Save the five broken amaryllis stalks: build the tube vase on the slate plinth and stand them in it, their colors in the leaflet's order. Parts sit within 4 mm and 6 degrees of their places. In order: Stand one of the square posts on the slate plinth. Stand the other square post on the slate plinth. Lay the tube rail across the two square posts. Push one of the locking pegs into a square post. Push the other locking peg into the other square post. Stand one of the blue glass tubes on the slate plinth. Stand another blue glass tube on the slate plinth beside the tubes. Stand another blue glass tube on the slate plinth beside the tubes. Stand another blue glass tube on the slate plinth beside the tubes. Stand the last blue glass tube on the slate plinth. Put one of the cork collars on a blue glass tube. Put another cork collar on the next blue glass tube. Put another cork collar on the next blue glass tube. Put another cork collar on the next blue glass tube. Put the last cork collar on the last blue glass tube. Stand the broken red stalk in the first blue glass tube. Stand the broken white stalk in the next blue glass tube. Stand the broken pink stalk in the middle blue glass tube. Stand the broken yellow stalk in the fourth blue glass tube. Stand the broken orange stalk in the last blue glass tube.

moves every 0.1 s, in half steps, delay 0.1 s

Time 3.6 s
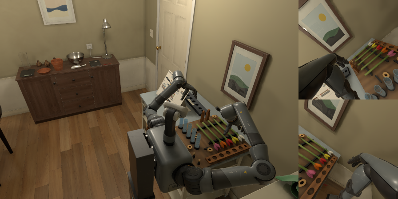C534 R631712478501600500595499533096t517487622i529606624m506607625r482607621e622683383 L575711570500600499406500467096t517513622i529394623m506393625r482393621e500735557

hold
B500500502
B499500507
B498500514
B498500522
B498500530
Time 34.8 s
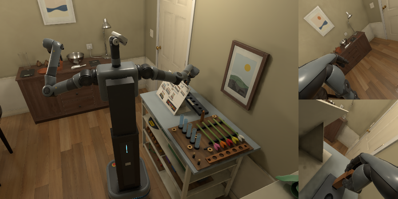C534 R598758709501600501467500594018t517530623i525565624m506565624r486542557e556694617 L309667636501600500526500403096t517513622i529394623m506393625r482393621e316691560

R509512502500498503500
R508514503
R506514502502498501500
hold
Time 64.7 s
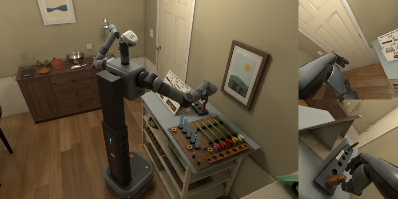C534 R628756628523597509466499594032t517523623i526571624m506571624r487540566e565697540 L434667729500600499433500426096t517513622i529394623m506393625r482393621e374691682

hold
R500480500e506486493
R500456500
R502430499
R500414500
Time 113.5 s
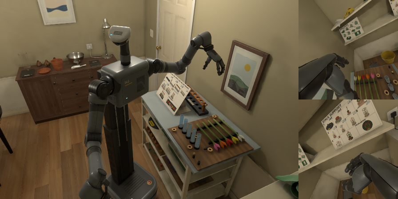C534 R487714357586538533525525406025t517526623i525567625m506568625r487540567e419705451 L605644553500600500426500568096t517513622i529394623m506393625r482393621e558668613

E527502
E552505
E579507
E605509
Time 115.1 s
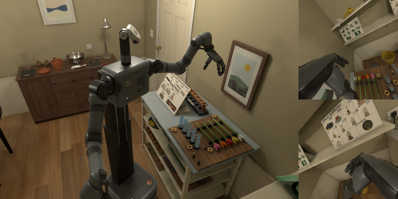C534 R487714357586538533525525407025t517526623i525567625m506568625r487540567e419705451 L605644553499600500426500568096t517513622i529394623m506393625r482393621e558668613

E547504
hold
hold
hold
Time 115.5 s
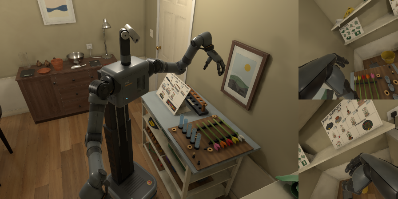C534 R487714357586538533525525406025t517526623i525567625m506568625r487540567e419705451 L605644553499600500426500568096t517513622i529394623m506393625r482393621e558668613

hold
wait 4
Lr501513502
Lr504545493
Lr505561469
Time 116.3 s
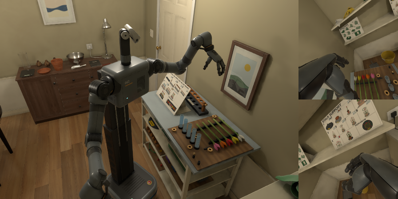C534 R487714357586538533525525407025t517526623i525567625m506568625r487540567e419705451 L605644553499600500426500568096t517513622i529394623m506393625r482395622e558668613

Lr503549451
Lr501523454
hold
hold
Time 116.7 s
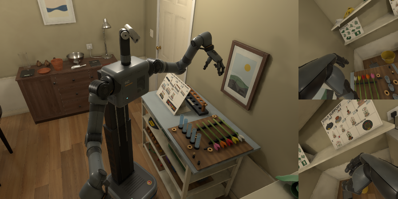C534 R487714357586538533525525407025t517526623i525567625m506568625r487540567e419705451 L605644553499600500426500568096t517513622i529394623m506393625r487459577e558668613

R519500513498494506500 L496522488503500499500t500499500i500501500m500501500r500500497e484498520
R539498529495488513500 L490546475503500497500t500494502i499506501m500507500e468492542
R558496546493484521500 L483572464506500494500t500488502i499511501m500512500r500500499e461500543
R568496558491480526500 L481590457506500494500t500486502i499514501m500512500e465516528
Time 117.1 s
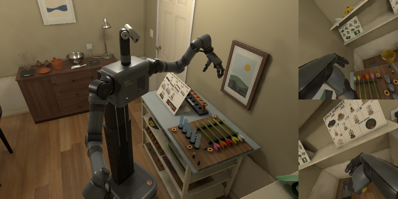C534 R491714360583543536528525407025t517526623i525567625m506568625r487540567e420705451 L604649550501600502426499568096t517512622i529396624m506395625r487459567e555667617

R577496564490478528500 L479598452507500492500t500489500i499512500m500512500
R578496566488476528500 L480600450507498492500t500491499i499512500m500512500
R576498567488476528500 L478600448507500492500t500491499i499511500m500512500
R571496570487478529500 L478600448507500492500t500488500i499512500m500512500e489516500
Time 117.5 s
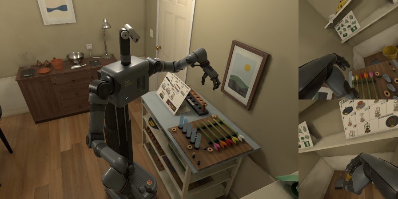C534 R506714373566561544537524410025t517526623i525567625m506568625r487540567e422705450 L600669540506600508426499567069t517496624i527413625m506411625r487459567e549670622

R565496574484480528500 L478600450507500492500t500488500i499512500m500512500e497512497
R559496578482480527500 L478598450507500492500t500489500i499512500m500512500
R553496583482480527500 L477598451507500492500t500491500i499505500m500505500
R548496585480482527500 L480598450507498492500t500492500i500504500m500505500
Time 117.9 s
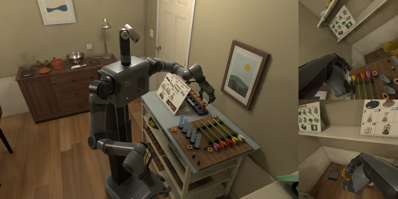C534 R520714389544578544545523414025t517526623i525567625m506568625r487540567e426704449 L596691529512598514426499567040t517483624i526427625m506426625r487460567e548672622

R540496589478482526500 L480600450507498492500t500498499i500503499m500503499
R535498591476482525500 L480600450507500492500t501487497i499510498m500509498r500500498
R526498594473484522500 L480600450507500492500t500498500i500501500m500502500r500501500
R518498598472484520500 L480600448507500492500t500492498i500503499m500503499r500500499
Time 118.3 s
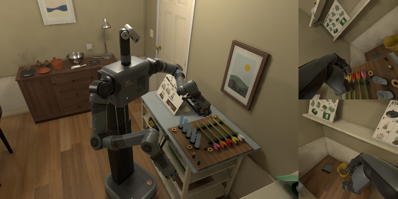C534 R529714408522592534552518417025t517526623i525567625m506568625r487540567e430704448 L591712519517596520425499566027t517475623i525433624m506432624r487459566e553676615

R508498603472484518500 L480598450507500492500t499504501i500495501m500497501r500500501
R501500604471484515500 L480598450508500490500
R494508600472486513500 L480600450508500490500
R489518590474488512500 L480600448507498492500t500502501
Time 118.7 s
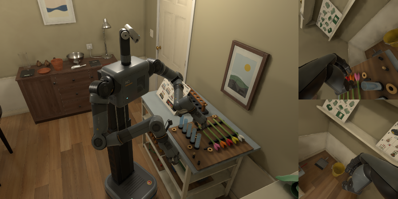C534 R530714430506599514560507420025t517526623i525567625m506568625r487540567e431705450 L587734508523593527425500566024t517473623i525432624m506432624r487460566e553688602

R492528559483492507500 L480600448507498492500
R496534528492496504500 L480598450507500492500e486538433
R499524508 L484596456505500493500e485530440
L489590466504500495500e482526449
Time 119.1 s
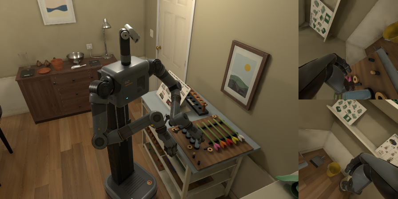C534 R529719443500600500564500423025t517526623i525567625m506568625r487540567e429706452 L583755497529590533425500566027t517475624i526431625m506431624r487460567e549699587

L493572483e484518467
L499548496
L502524501
L499508502
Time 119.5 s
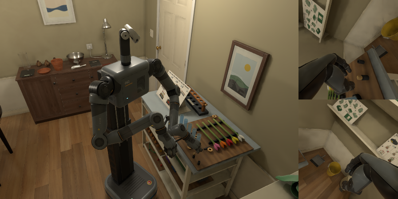C534 R529720443500600500564500423025t517526623i525567625m506568625r487540567e429706452 L581771492531589535425501566027t517475624i526431625m506431624r487460567e546703579

hold
L500500500
hold
hold
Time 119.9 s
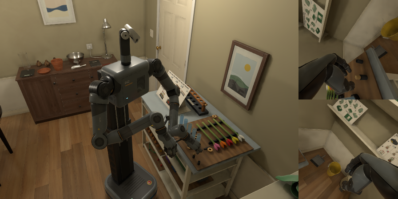C534 R529720443500600500564500423025t517526623i525567625m506568625r487540567e429706452 L581772492531589534425501566027t517475624i526431625m506431624r487460567e546703579

hold
L499518497502498501500
L498536493504498501500
L498540493
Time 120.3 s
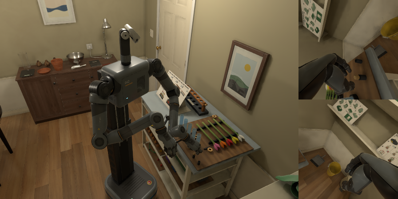C534 R529720443500600500564500423025t517526623i525567625m506568625r487540567e429706452 L581775492530589535424500565027t517475624i526431625m506431624r487460567e546703578

L499532496502500501500
L500520500
hold
hold
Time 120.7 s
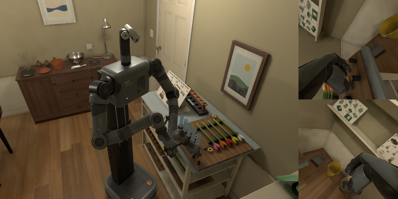C534 R529720443500600500564500423025t517526623i525567625m506568625r487540567e429706452 L581781491530588537424499565027t517475624i526431625m506431624r487460567e544705574

hold
Lt500497500i500503500m500502500
Lt500495500i500505500m500505500
Lt500495500
Lt500496500i500505500m500505500
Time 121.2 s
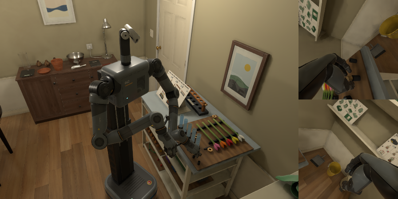C534 R529720443500600500564500423025t517526623i525567625m506568625r487540567e429706452 L581781491530588537424499565023t517473624i525434625m506433624r487460567e544705574

Lt500496500i500505500m500505500
Lt500496500i500505500m500505500
Lt500496500i499505500m500505500
Lt500496500m500504500
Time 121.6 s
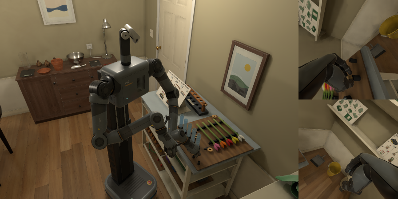C534 R529720443500600500564500423025t517526623i525567625m506568625r487540567e429706452 L581781492530588537424499565012t517468624i525440625m506440625r487460567e544705574

Lt501494498i500503499m500502499r500500499
Lt501487495i500505497m500505497r500500497
Lt502483494i499507497m500507496
Lt502484494r500500497
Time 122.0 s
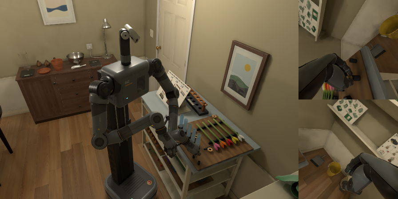C534 R529720443500600500564500423025t517526623i525567625m506568625r487540567e429706452 L581781492530588537424499565007t517465623i524442624m506442624r487460566e544705574

Lt502484494i499507497m500508496r500500497
Lt502483494i499509497m500509496r500500497
Lt501489496i500506498m500506497r500500497
L500496500t501489497r500500497
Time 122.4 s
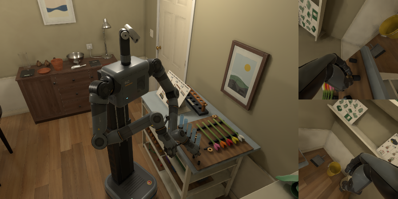C534 R529720443500600500564500423025t517526623i525567625m506568625r487540567e429706452 L581781492530588537424499565005t517464623i524443624m506442624r487460562e544705574

L500480500
L500462500r500499497
L500444500e516488514
L499436502
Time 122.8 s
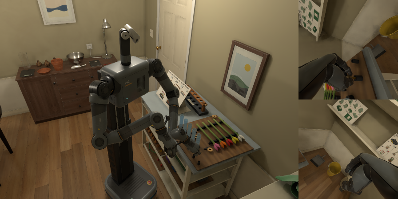C534 R529720443500600500564500423025t517526623i525567625m506568625r487540567e429706452 L581776491530588536424499565006t517465623i524443624m506442624r487459559e544704576

L500446500t501487495r500499499
L500462500t501486495i500506498m500507497
L500480500t501485495i499507498m500508497r500499499
Lt501485495
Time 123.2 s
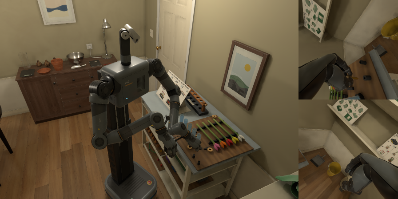C534 R529720443500600500564500423025t517526623i525567625m506568625r487540567e429706452 L581765492530588536424499565005t517464623i524443624m506442624r487458557e547702579

hold
hold
hold
Lt501486495i500506498 B496500497
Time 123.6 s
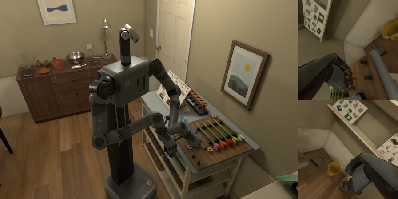C534 R529720443500600500564500423025t517526623i525567625m506568625r487540567e429706452 L581764492530588537424499565005t517464623i524443624m506442624r486457556e547702579

B490500491
B482500484
B474501477
R491496503 L493494502t501487496i500505498m500507497 B467501472
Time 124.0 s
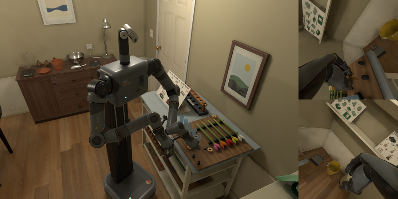C534 R523721444499600500562501421025t517526623i525567625m506568625r487540567e424706455 L576765491530588536426498567005t517464623i524443624m506442624r486457556e545702579

L493496502 B460501467
B454502463
B449502456
L498498502 B444503453
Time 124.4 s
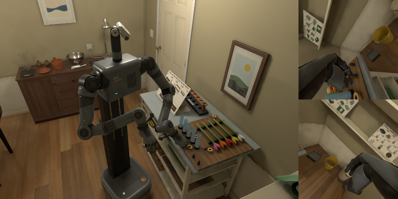C534 R498720450500600500553500415025t517526623i525567625m506568625r487540567e404706471 L556765491534588532434499575005t517464623i524443624m506442624r486457556e536702582

B439503450
B435503447
Lt501488495 B432503446
B429504443
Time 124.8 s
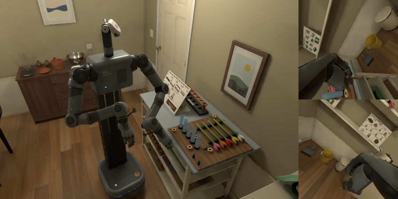C534 R465720464500600500539500408025t517526623i525567625m506568625r487540567e376706498 L529764496539588527446499584005t517464623i524443624m506442624r486457556e524702588

B429504440
Lt501486495m500508496 B428504440
R500500500 Lt501485495i500506498 B428504442
L502500500 B429504443
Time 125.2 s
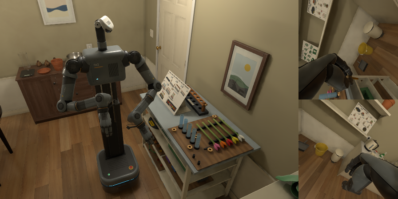C534 R430720487500600500522500402025t517526623i525567625m506568625r487540567e349706535 L498764506543588519462499592005t517464623i524443624m506442624r486457556e510702597

B431504444
B434504446
B438503449
B442503453
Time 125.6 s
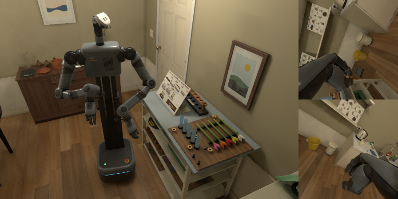C534 R400720514500600500505500400025t517526623i525567625m506568625r487540567e329706576 L471764521546588511478499598005t517464623i524443624m506442624r486457556e499702609

B446503457
B452502461
B458502468
R503500497 B464501472
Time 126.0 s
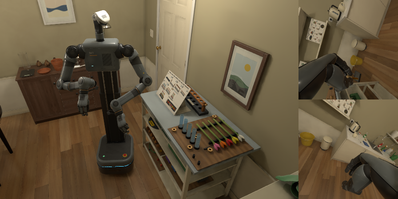C534 R382720537500600500492500400025t517526623i525567625m506568625r487540567e318706610 L454764535547588505491499600005t517464623i524443624m506442624r486457556e491702619

L503502496 B471501477
B479501483
R504502495 L503502496 B487501488
B494501495
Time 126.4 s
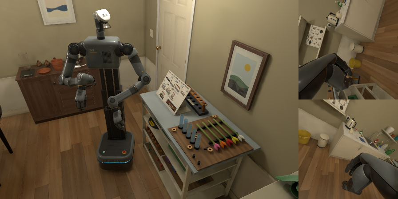C534 R374720550500600500486500401025t517526623i525567625m506568625r487540567e315706629 L445764544547588502497499600005t517464623i524443624m506442624r486457556e488702626

B499501502
B500501512
R499502498 B500501523
R501500502 L504500503 B500501535
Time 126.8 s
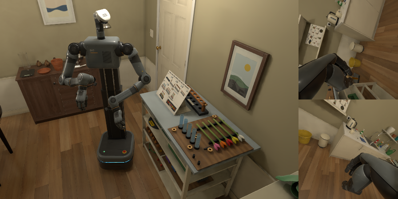C534 R377720550500600500488500401025t517526623i525567625m506568625r487540567e315706629 L448764545547588504495499600005t517464623i524443624m506442624r486457556e488702628

R504498503 B500501546
B500501555
R504500500500498500500 B500501563
L502500499 B500501569
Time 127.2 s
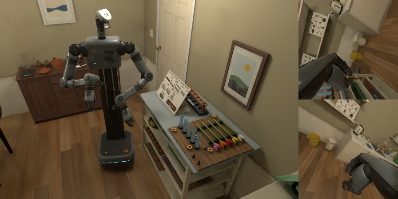C534 R395720548500600500502500400025t517526623i525567625m506568625r487540567e322706619 L466764554546588510481499598005t517464623i524443624m506442624r486457556e494702641

B500501574
B500501578
B499501580
B499501580
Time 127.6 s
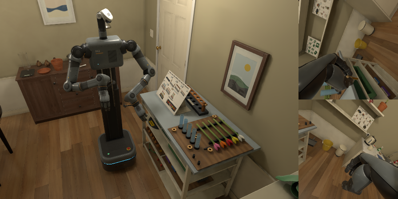C534 R424720550500600500525500403025t517526623i525567625m506568625r487540567e335706603 L491764572543588520459499591005t517464623i524443624m506442624r486457556e498702662

L500500502 B499501578
B499501575
B499501569
B500501563
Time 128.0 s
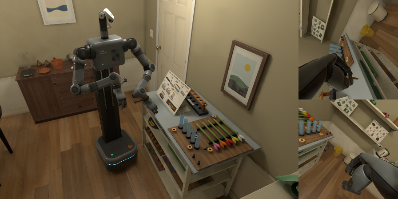C534 R451720559500600500547500412025t517526623i525567625m506568625r487540567e353706591 L512764596537588529440499580005t517464623i524443624m506442624r486457556e498702686

B499501555
B499501546
L499498498 B499501536
R496500499 L497498497 B499501525
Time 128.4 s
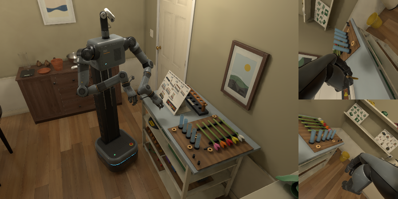C534 R468720569500600500560500420025t517526623i525567625m506568625r487540567e368706584 L523764615532588535428499569005t517464623i524443624m506442624r486457556e495702702

R497500497 B499501513
L497500497
hold
hold
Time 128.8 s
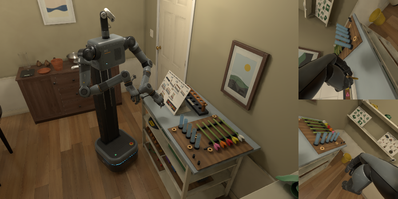C534 R471720572500600500563500422025t517526623i525567625m506568625r487540567e372706583 L524764619530588536425499567005t517464623i524443624m506442624r486457556e493702707

hold
Lt500486495m500509496
hold
R498500499
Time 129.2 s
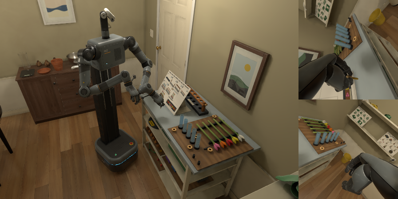C534 R471720571500600500563500422025t517526623i525567625m506568625r487540567e372706583 L524764619531588536426499567005t517464623i524443624m506442624r486457556e493702707

hold
Lt500485495
hold
Le511492497 B500500500
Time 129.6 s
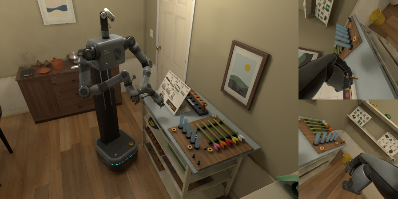C534 R471720571500600500563500422025t517526623i525567625m506568625r487540567e372706583 L524764619531588536426499567005t516464623i524444624m506442624r486457556e493702707

Lt501484494m500510495e534476494
Le550460489
Le553454486
Le551452481
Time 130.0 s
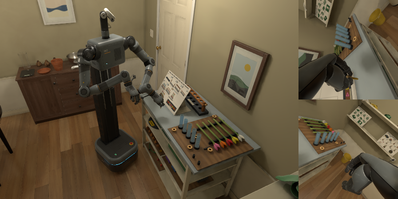C534 R471720571500600500563500422025t517526623i525567625m506568625r487540567e371706583 L524764619531588536426499567005t516464623i524444624m506442624r486457556e499698705

L499500502e547452480
L499500502e533462482
Le516480490
hold
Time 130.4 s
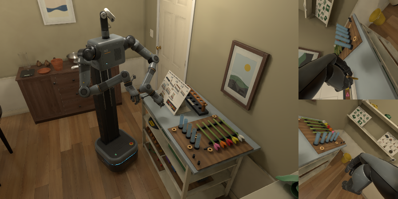C534 R471720571500600500563500422025t517526623i525567625m506568625r487540567e372706583 L524764619531588536426499567005t516464623i524444624m506442624r486457556e508688702

hold
L500496500
L500476500
L500454500
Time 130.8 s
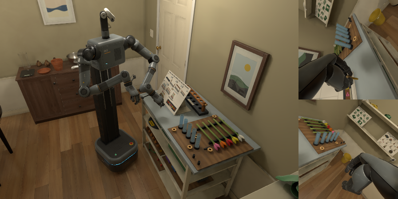C534 R471720571500600500563500422025t517526623i525567625m506568625r487540567e371706583 L524764619531588536426499567005t516464623i524444624m506442624r486457556e509687701

L500434500
L500420500e520472511
L500406500e523466508
L500396500e523462508
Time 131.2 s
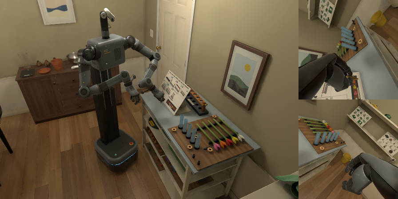C534 R471720571500600500563500422025t517526623i525567625m506568625r487540567e371706583 L524748619531588535426499567005t516464623i524444624m506442624r486457556e512683704

L500390500501498503500
L504390499499498504500
L516400495492494510500
L530416491487490519500
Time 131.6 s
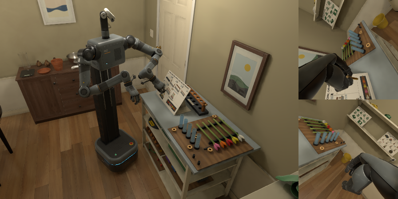C534 R471720571500600500563500422025t517526623i525567625m506568625r487540567e372706583 L525725619528590534425499566005t516464623i524444624m506442624r486457556e516675706

L540446488484488524500
L546474490480486527500e505480523
L550492495479486527500
L551496500477486526500
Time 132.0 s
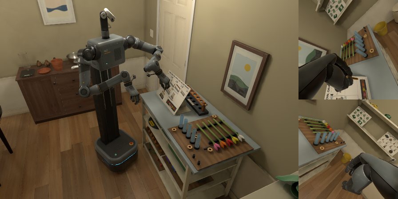C534 R471720571500600500563500422025t517526623i525567625m506568625r487540567e372706583 L533716616508597523420492560005t516464623i524444624m506442624r486457556e518670710

L553498507475484525500
L556498514473484523500
L558500523474484521500
L560500530474482521500
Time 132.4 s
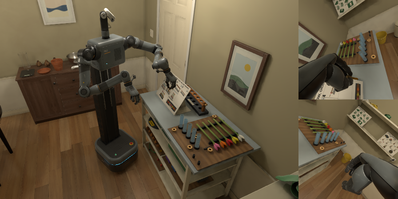C534 R471720571500600500563500422025t517526623i525567625m506568625r487540567e372706583 L544716617488599505415488552005t516464623i524444624m506442624r486457556e517668718

L561500537475480519500
L561500544473480518500
L562500554473480516500
L561500562472480514500e477478556
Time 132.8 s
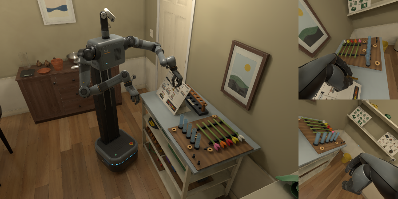C534 R471720571500600500563500422025t517526623i525567625m506568625r487540567e372706583 L557716625475595483411484542005t516464623i524444624m506442624r486457556e514666728

L561502571473478512500e475474555
L559502576473476512500
L558502585473474510500
L556502590474474508500
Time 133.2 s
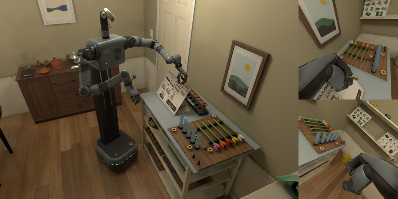C534 R471720571500600500563500422025t517526623i525567625m506568625r487540567e371706583 L570716640471587459406483530005t516464623i524444624m506442624r486457556e508661740

L552502597475474506500
L546502602475474504500
L539504604477474505500
L535504604480474504500
